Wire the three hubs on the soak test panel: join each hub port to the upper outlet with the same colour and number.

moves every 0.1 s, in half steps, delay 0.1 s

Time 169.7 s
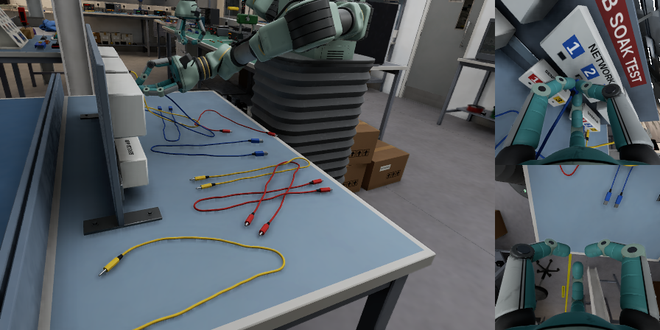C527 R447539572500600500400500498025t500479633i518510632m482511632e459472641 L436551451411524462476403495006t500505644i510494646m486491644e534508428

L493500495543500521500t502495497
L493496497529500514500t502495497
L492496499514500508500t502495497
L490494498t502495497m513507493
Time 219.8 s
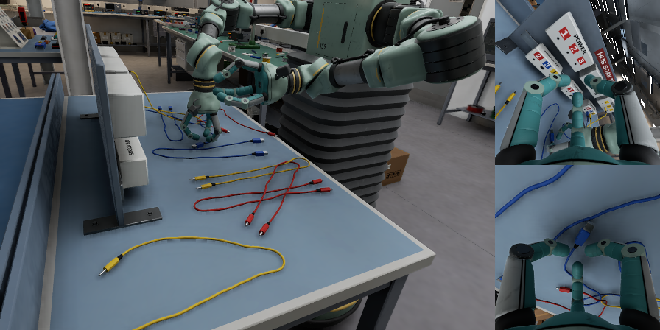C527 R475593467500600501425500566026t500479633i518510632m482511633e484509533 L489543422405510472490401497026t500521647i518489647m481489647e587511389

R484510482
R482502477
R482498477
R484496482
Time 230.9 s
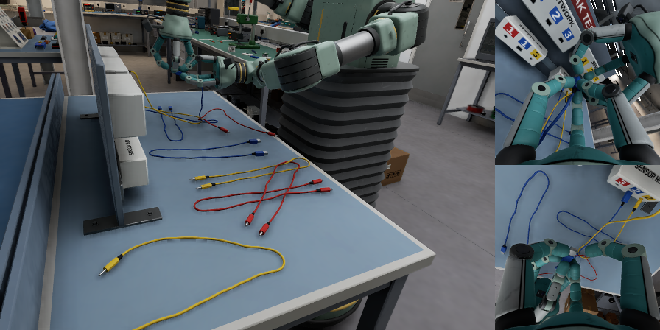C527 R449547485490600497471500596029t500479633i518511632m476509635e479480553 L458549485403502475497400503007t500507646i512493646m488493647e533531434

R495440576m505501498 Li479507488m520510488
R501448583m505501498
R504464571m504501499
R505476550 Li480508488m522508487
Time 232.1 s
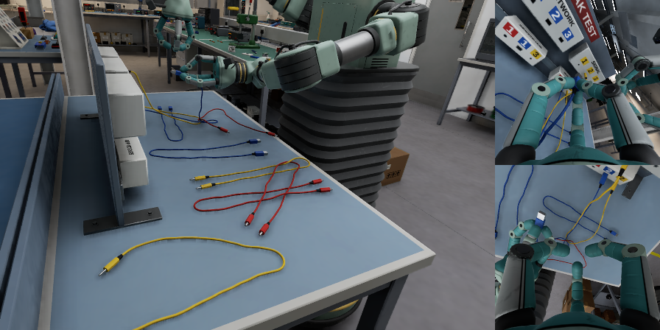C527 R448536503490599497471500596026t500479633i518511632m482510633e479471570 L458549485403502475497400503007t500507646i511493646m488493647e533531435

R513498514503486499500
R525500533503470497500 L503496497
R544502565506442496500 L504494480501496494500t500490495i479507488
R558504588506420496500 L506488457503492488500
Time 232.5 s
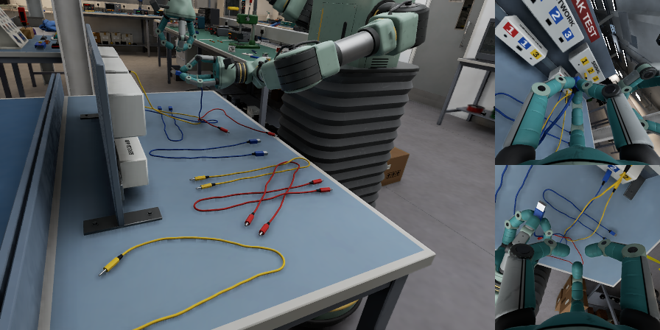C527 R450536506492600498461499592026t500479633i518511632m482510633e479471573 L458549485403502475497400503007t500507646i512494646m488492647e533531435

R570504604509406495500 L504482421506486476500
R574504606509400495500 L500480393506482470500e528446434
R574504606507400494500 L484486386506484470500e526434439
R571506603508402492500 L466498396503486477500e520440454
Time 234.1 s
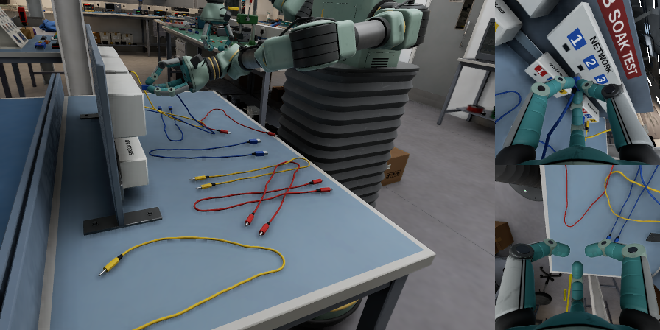C527 R475539543500600500400500498026t500479633i518511632m482510633e487470612 L442551454410525464475403496007t500507646i512493646m488492647e537517423

hold
hold
R503496497
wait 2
L494496493502500501500
L486496487
L480494485503500503500t500492496i478506488m522508487
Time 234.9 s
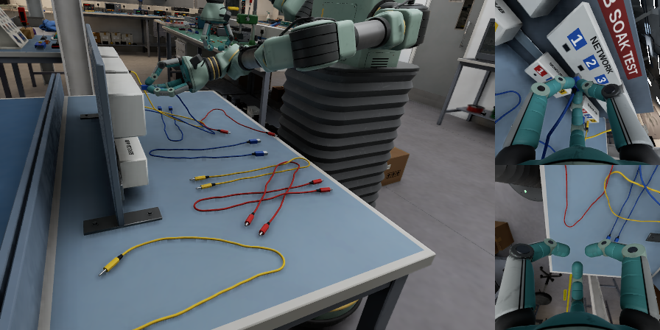C527 R475539543500600500400500498026t500479633i518511632m482510633e487470612 L442551454410525464475403496007t500507646i512493646m488492647e537517423

L480496487
L482496490
L486496492500500500500
L490496493
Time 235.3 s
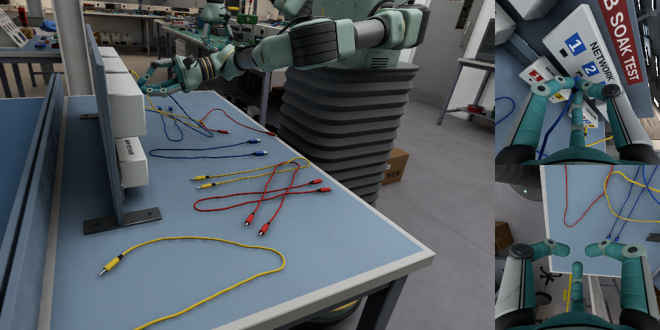C527 R475539543500600500400500498026t500479633i518511632m482510633e487470612 L438551451410524464476403495007t500507646i512493646m488492647e537516423

L492494494
L493496495
L494494493
hold
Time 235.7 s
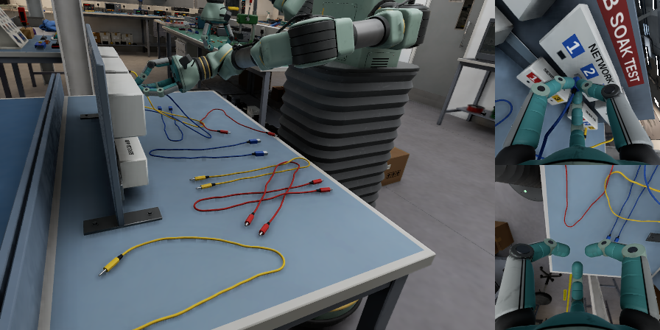C527 R475539543500600500400500498026t500479633i518511632m482510633e487470612 L436551451410524464476403495007t500507646i512493646m488492647e536516424

hold
L499496497500500500500
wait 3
L496496494
L492496492
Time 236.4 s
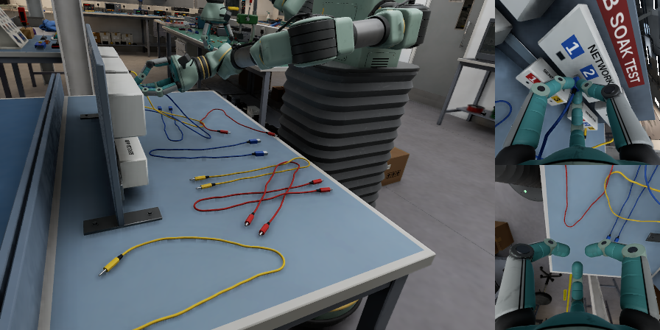C527 R475539543500600500400500498026t500479633i518511632m482510633e487470612 L436551450410525464475403495007t500506646i511493646m488492647e536515424

L487496490
L484494487t500494497
L482494486
L486496487
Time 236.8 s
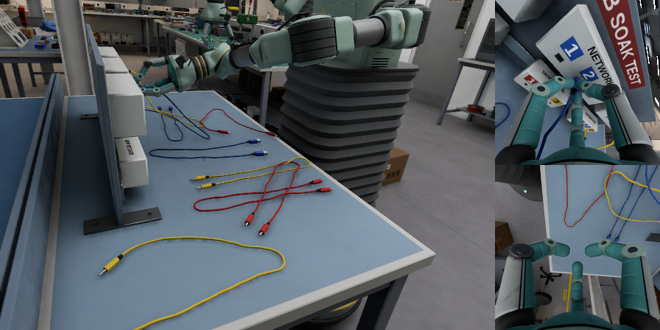C527 R475539543500600500400500498026t500479633i518511632m482510633e487470612 L434551450410525464475403495007t500506645i511492646m488492647e536515424

L488494488
hold
Lt500490493i483512489m519513488
hold
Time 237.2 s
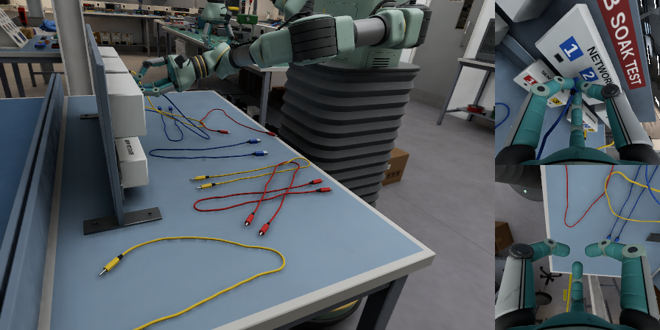C527 R475539543500600500400500498026t500479633i518511632m482510633e487470611 L434551450410525464475403495007t500505645i511492646m488491647e535515425

hold
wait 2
L496496494
L502498496
L504500500
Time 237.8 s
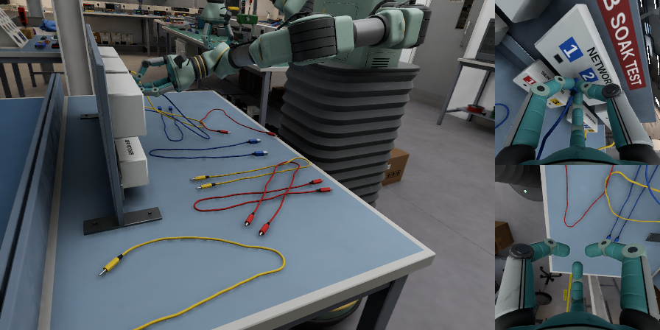C527 R475539543500600500400500498026t500479633i518511632m482510633e487470611 L433551450410525464475403495005t500504644i511493645m487493646e535515425

L506500501
L506498501
L506498501i482509490m519509489
hold
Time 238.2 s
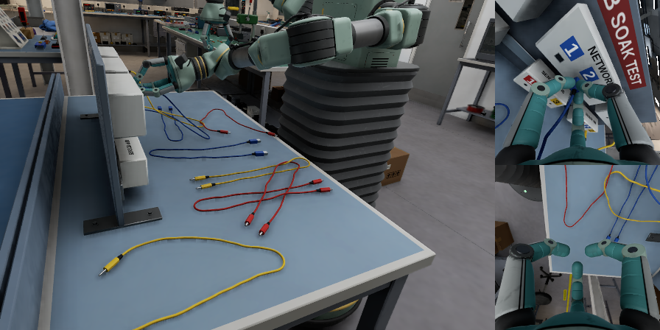C527 R475539543500600500400500498026t500479633i518511632m482510633e487470611 L434551450410525464475403495006t500506644i512494645m487494646e536515424

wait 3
Lt500492496i486507493m515506493
Lt500497499i495502498m505502498
Lt500501500i501500500m499500500
Lt500502500i502499500m498499500
Lt500503499i502498499m498498499
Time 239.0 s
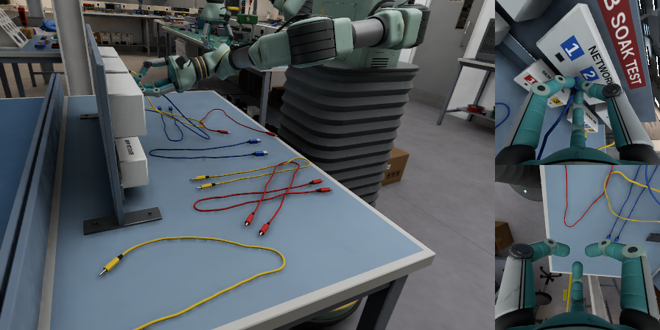C527 R475539543500600500400500498026t500479633i518511632m482510633e487470612 L434551450410525464476403495008t500507645i513494646m486494647e536515424

Lt500504499i503498499m497498499
Lt500510501i506496500m495496500
Lt500510502i504497501m497497500
Lm499498500
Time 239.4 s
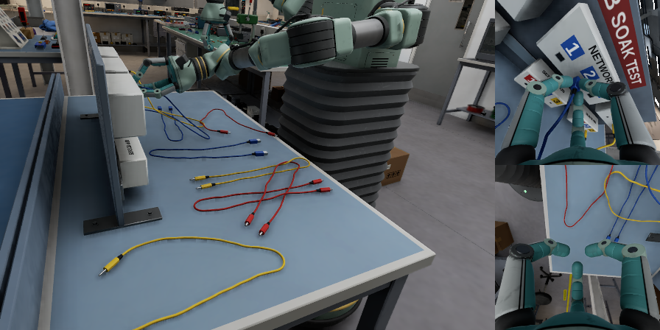C527 R475539543500600500400500498026t500479633i518511632m482510633e487470612 L434551450410525464475403495017t500513645i516491646m483492647e536516424

hold
Lt500502500
L508496501t500501500
R505498498 L514496504
R514502488500494500500 L521496507
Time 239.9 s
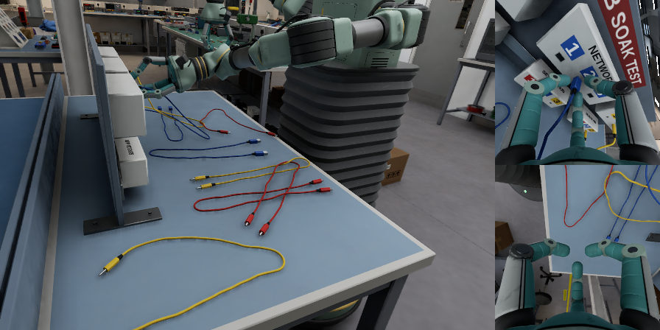C527 R475539543500600500400500498026t500479633i518511632m482510633e487470612 L434551450410525464476403495026t500521646i519489647m482490647e536516424

R527506477500488500500 L528494510e505498493
R550516454500476500500 L549486519e507494490
R572524433500468500500 L567470527e512492483
R588532416500460500500 L581444528500502504500
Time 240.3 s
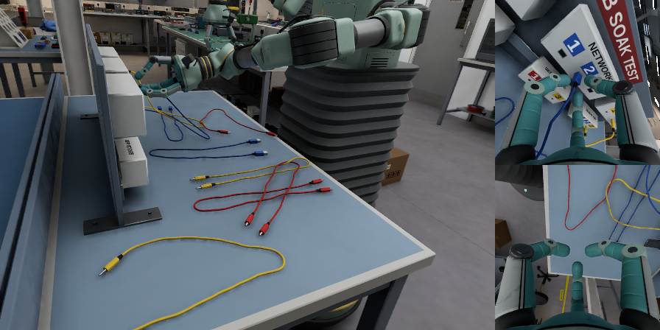C527 R478540539500600500400500492026t500479633i518511632m482510633e486470609 L439550452410525464476403495026t500521646i519489647m482490647e537515423

R596532408500456500500 L589422521501504507500
R599534407500454500500 L597430487500504511500
R600536408500452500500 L601456452500504511500
R600536408500452500500 L603488418498504510500
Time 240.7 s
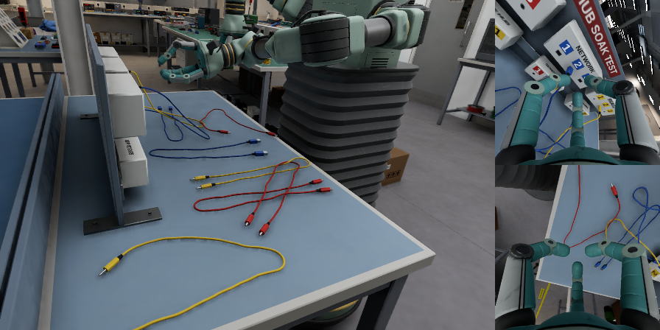C527 R494546524500600500406500467026t500479633i518511632m482510633e481470591 L453540456409522466479402495026t500521646i519489647m482490647e542513416

R599536407500454500500 L600504404499506508500e613496409
R599536407498454499500 L598514399499506508500e624496414
R597542411498454499500 L595514400500506511500e632492422
R586560422498458499500 L594514403501504509500
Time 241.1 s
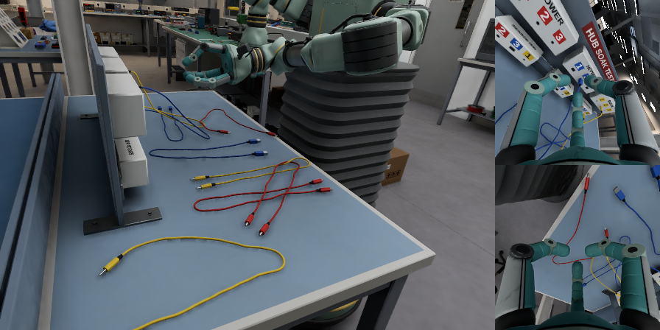C527 R511553508500600501419500441026t500479633i518511632m482510633e479472566 L471539440406516469484401497026t500521646i519489647m482490647e561513401

R571582437498466499500 L588512412499504508500
R545600461498478499500 L569510430499504506500
R523606482 L548508453
R505594498 L522502479
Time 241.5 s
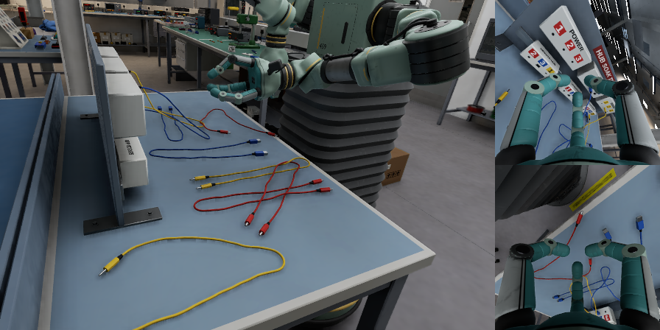C527 R525566495500600501434500425026t500479633i518511632m482510633e482481544 L486542424405511471489401497026t500521646i519489647m482490647e584512390

R500578504 L509498495
R500552504
R503532503
R504514502
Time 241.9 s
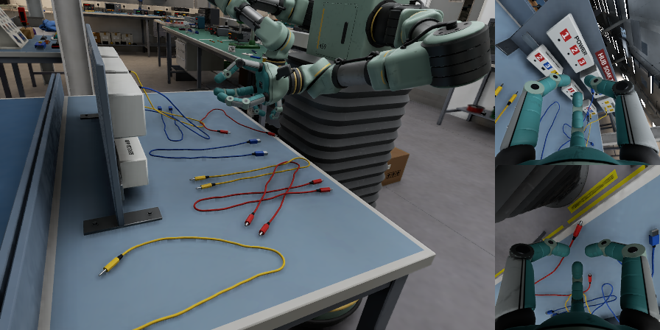C527 R525582495500600500435500424026t500479633i518511632m482510633e481492540 L489542421405511472490401497026t500521646i519489647m482490647e590512389

hold
hold
hold
hold
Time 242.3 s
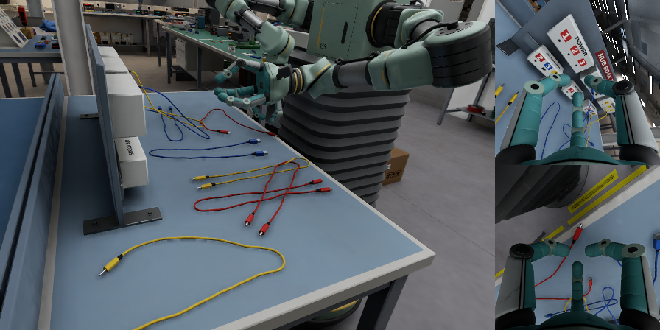C527 R525584494500600500435500424026t500479633i518511632m482510633e481494539 L489542421405511472490401497026t500521646i519489647m482490647e590512389

hold
hold
R499498506 L499496506
hold
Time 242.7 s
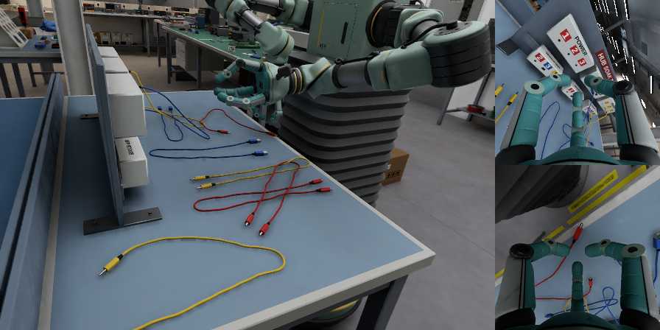C527 R525584495500600500435500424026t500479633i518511632m482510633e481494539 L489542421405511472490401497026t500521646i519489647m482490647e590512389

hold
hold
hold
R506506501500498500500
R512516497500492500500
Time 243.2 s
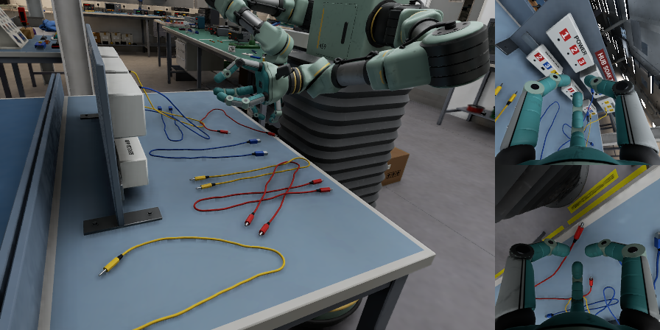C527 R525584495500600500435500424026t500479633i518511632m482510633e481494540 L489542421405511472490401497026t500521646i519489647m482490647e589512389

R522534490500484500500
R526546485500480500500
R523548488500484500500
R516540494
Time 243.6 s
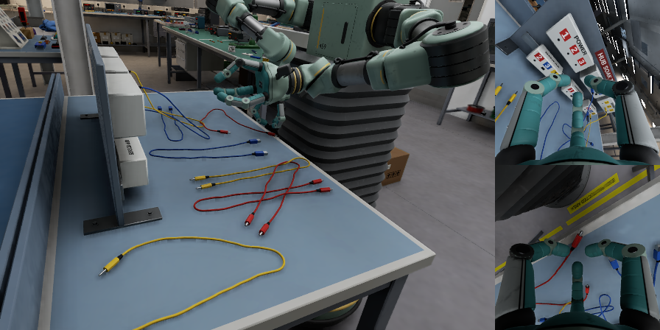C527 R528589493500600500441500419026t500479633i518511632m482510633e482497535 L489542421405511472490401497026t500521646i519489647m482490647e589512389

R507528499
R504520502
R501512503
R501506503
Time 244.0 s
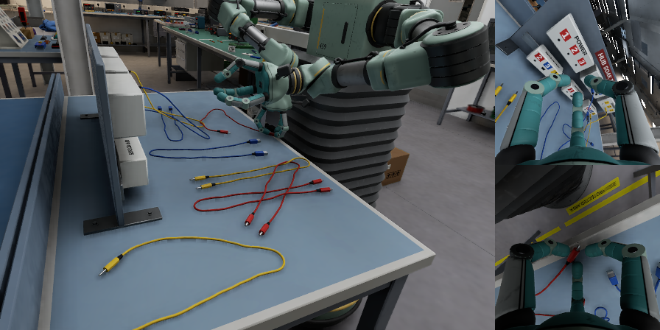C527 R530595492500600500444500417026t500479633i518511632m482510633e484502532 L489542421405511472490401497026t500521646i519489647m482490647e589512389

hold
L501498503
hold
hold
R501500503t500505500i496498500m505497500
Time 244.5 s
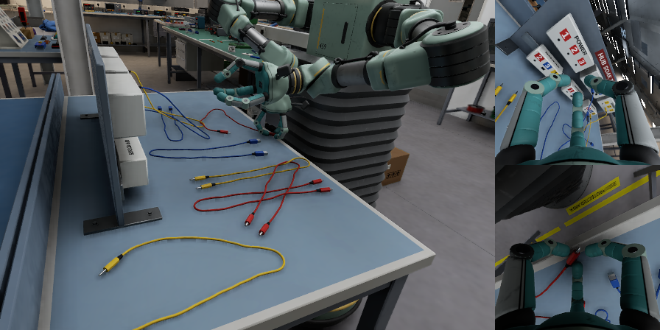C527 R530596492500600500444500417026t500479633i518511632m482510633e484503532 L489542421405511472490401497026t500521646i519489647m482490647e589513389

hold
Ri496497500m505497500
Rt500504500i496497500m505497499
Rt500504500i496497500m505497499
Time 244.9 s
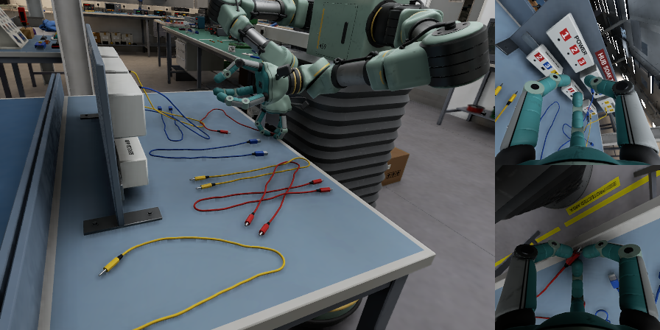C527 R530597492500600500444500417016t500483633i514508632m486508633e484503532 L489542421405511472490401497026t500521646i519489647m482490647e589513389

Rt500499500i496498500m500500499
Rt500500499i499500499m501499499
Rt500504497i497498497m505497496
Rt500508496i494496495m509494494
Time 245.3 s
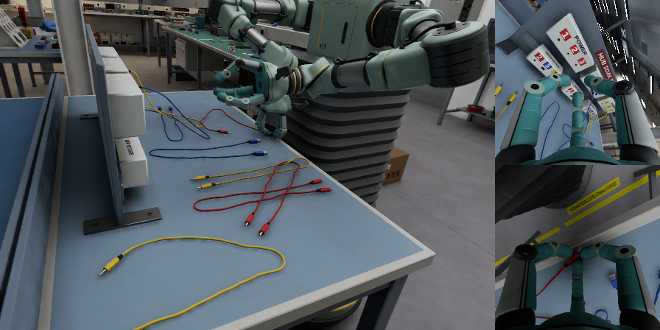C527 R530597492500600500444500417013t500484633i511507632m488507633e484503532 L489542421405511472490401497026t500521646i519489647m482490647e589513389

Rt500509495i492494494m511493493
Rm508494494
Rt500507496i495495497m505494496
Rt500506497i497496498m502495498
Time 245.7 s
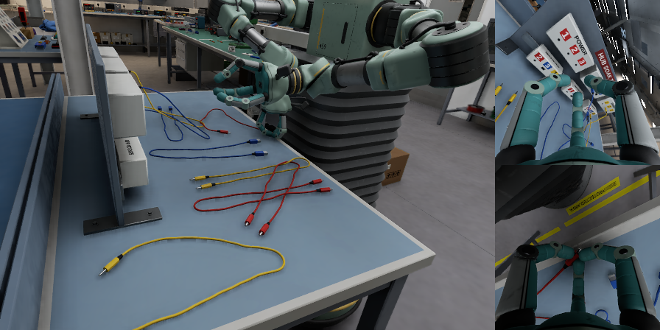C527 R530597492500600500444500417007t500486632i508506630m493507631e484503532 L489542421405511472490401497026t500521646i519489647m482490647e589513389

hold
R501492503m502494497
R501482503500502500500
R501456503499514502500
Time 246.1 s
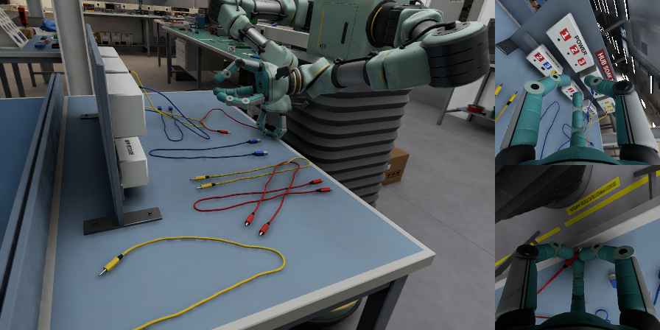C527 R530596492500600500444500417007t500486632i508506631m492506632e484503532 L489542421405511472490401497026t500521646i519489647m482490647e589513389

R501426503498530504500
R498396504498552506500t500507496i498495498m502494497
R488378502498570506500
R461380500495586507500
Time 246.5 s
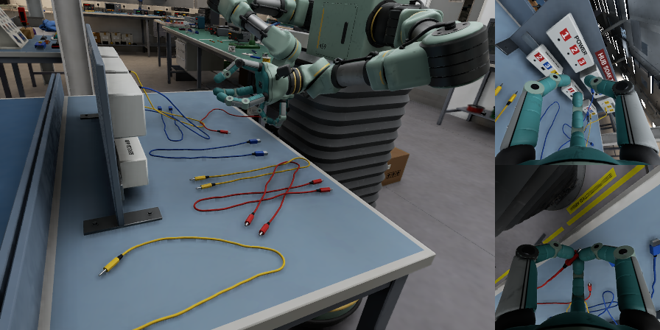C527 R529583492498600499428498430007t500486632i508506631m492506632e483496534 L489542421405511472490401497026t500521646i519489647m482490647e589513389

R430396496495592507500t500508495i497494497m503493496
R398424493493590506500t500508494i496494496m504492495
R379446492491586505500 L499496506
R369460491491582507500t500507495i498495497m502493496 L495496522
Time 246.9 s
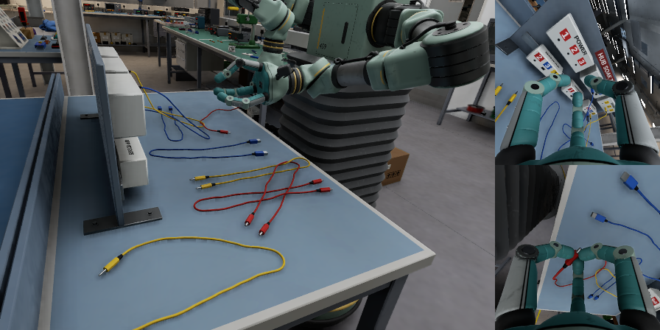C527 R516566491494600498403493478007t500486632i508506631m492506632e481485543 L489542421405511472490401497026t500521646i519489647m482490647e589513389

R369464491491580507500t500506496i499495498m501493497 L489496545499500502500
R369466490491578507500t500507496 L479498580e418526528
R369466491489578506500i500495498 L470500609e388534543
R367466491487580505500 L464498630
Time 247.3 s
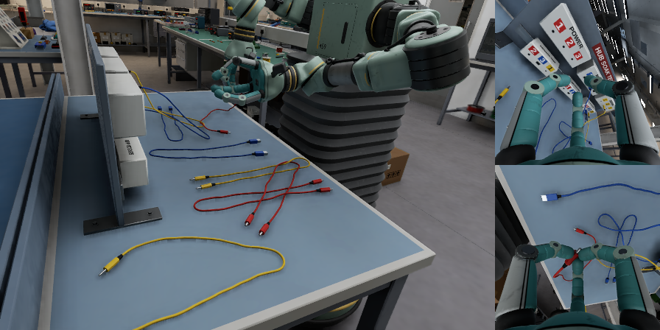C527 R493560488489599497404490527007t500485632i508506631m492506632e478483554 L486542429405510472490400497026t500521646i519489647m482490647e583515391

R367464491485580504500t500508495i499495498 L463500637
R369464490485578504500i499494498m502493496 L462498638
R376466490485574504500t500509494i498493497m503492495 L465498637499500502500e386566597
R390470492488566503500t500510494i497493496m504491495 L466498635e393560606
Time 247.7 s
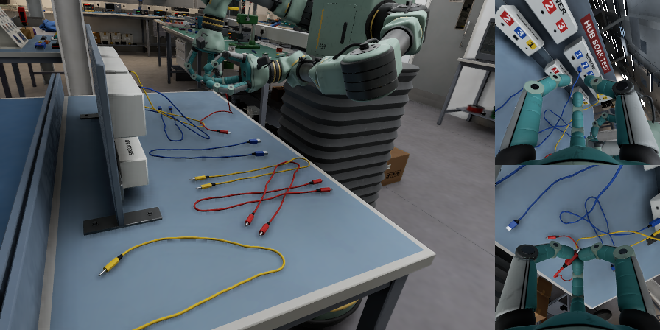C527 R469554486485599495428493569007t500485632i508506631m492506632e477483559 L479543453405510472490401497026t500521646i519489647m482490647e561525402

R409474494489556504500t500509494 L466498629
R436480496492540503500 L470498616
R460486498495526502500 L475498598
L485498570
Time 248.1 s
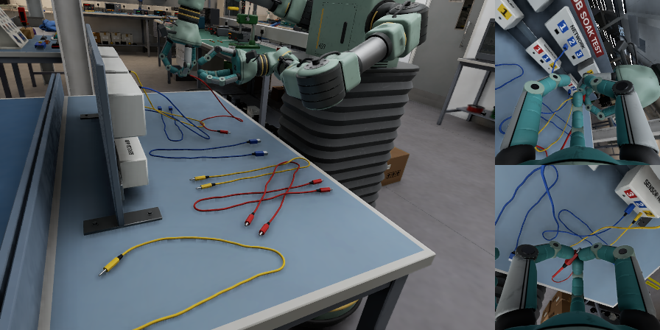C527 R453550485482598494455497589007t500485632i508505631m492505632e477483557 L473543475405509472491400498026t500521646i519489647m482490647e544536421

R496494498 L491496546
R503496499499500502500 L498498521
hold
L502498501
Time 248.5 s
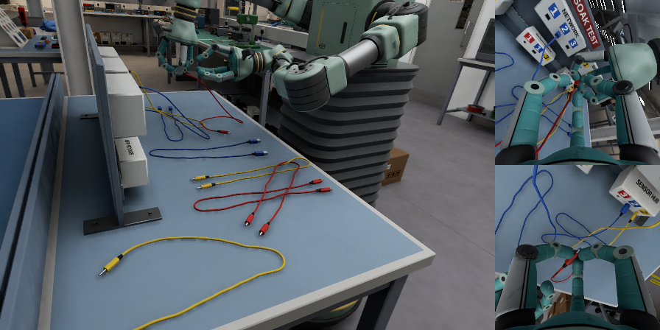C527 R451550485481598494458498591007t500485632i508505631m492505632e477484557 L471543483405509472491400498026t500521646i519489647m482490647e539540431

Ri498493497
hold
hold
hold
hold
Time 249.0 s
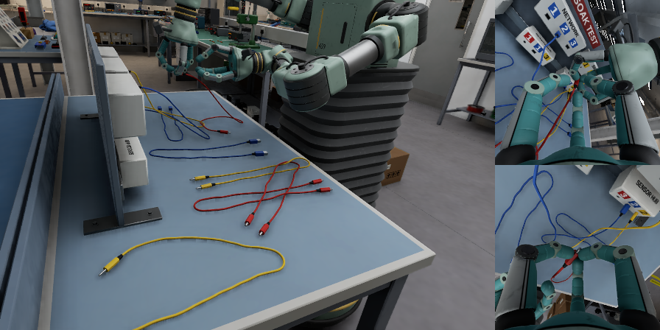C527 R451550485481598494458498590007t500485632i509505631m492505632e477484557 L471543483405509472491400498026t500521646i519489647m482490647e539540431

R505498498 L505496498
hold
hold
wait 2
L497500507499500502500
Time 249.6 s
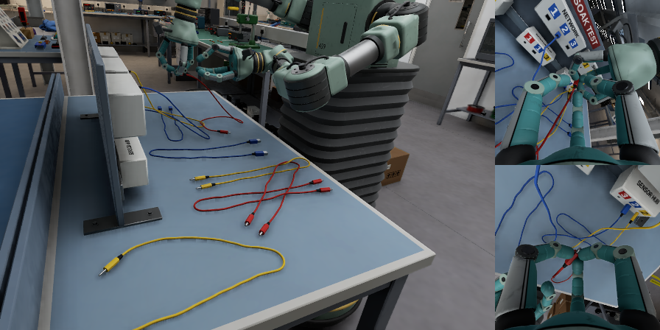C527 R452550484481598494458497590007t500485632i509505631m492505632e477484557 L471543482404509472491400498026t500521646i519489647m482490647e539540431

L492504514498498504500
L481512524498498506500
L470520529499498508500
L463528521499500508500e479488528
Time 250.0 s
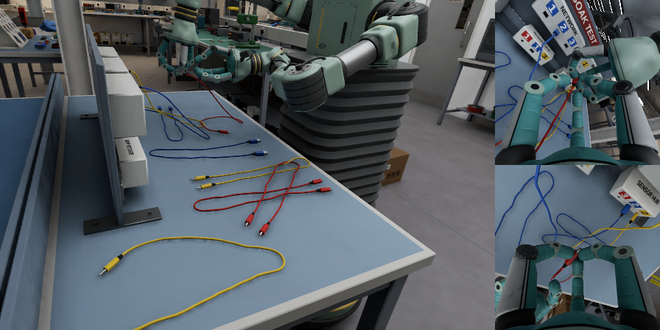C527 R452550484481598494457497590007t500485632i509505631m492505632e477484557 L469544485405507471493400498026t500521646i519489647m482490647e538541433

L461530509499500508500e482482516
L465520496
L471508492
L477498492
